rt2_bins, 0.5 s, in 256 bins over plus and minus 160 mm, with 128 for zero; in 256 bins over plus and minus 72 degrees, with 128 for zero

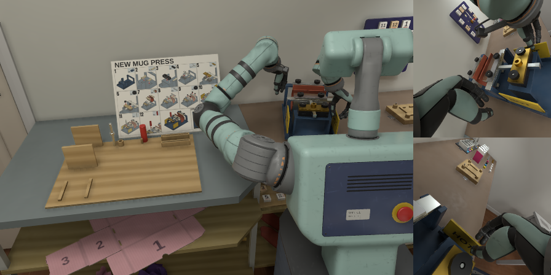R 527 -128 101, 6 13 -99, -21 -97 -14, 13, tips 13 27 104, 18 52 105, 3 52 105. L 595 80 174, 0 1 -100, -76 65 0, 12, tips 12 -27 104, 18 -52 105, 3 -52 105. Base. Camera -501 357 688, 84 0 -54, -2 -100 -3

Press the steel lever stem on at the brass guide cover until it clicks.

0 128 128 137 128 128 128 216 128 128 128 128 128 128 128 128 128 128 128 128 128 128 128 217 128 128 128 128 128 128 128 128 128 128 128 128
